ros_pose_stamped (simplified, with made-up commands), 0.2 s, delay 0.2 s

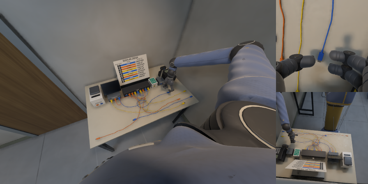R 638 -631 77, -7 -6 -100, 99 14 -7, 26, tips 0 -25 159, 15 23 160, -15 24 160. Base. Camera 125 -40 935, 57 -23 -79, -38 -92 0
pose: {position: {x: 0.6377, y: -0.6313, z: 0.0774}, orientation: {x: -0.654, y: -0.755, z: 0.045, w: 0.005}}
gripper: {position: 0.0260}
thumb: {thumb_x: 0.0000, thumb_y: -0.0250, thumb_z: 0.1588}
index: {index_x: 0.0152, index_y: 0.0234, index_z: 0.1599}
middle: {middle_x: -0.0152, middle_y: 0.0237, middle_z: 0.1598}
base: {forward: 0.0000, left: 0.0000, turn_left: 0.000}

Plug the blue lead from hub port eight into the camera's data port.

pose: {position: {x: 0.6339, y: -0.6526, z: 0.0599}, orientation: {x: -0.687, y: -0.725, z: 0.038, w: 0.001}}
gripper: {position: 0.0263}
thumb: {thumb_x: 0.0000, thumb_y: -0.0252, thumb_z: 0.1588}
index: {index_x: 0.0152, index_y: 0.0235, index_z: 0.1598}
middle: {middle_x: -0.0152, middle_y: 0.0238, middle_z: 0.1598}
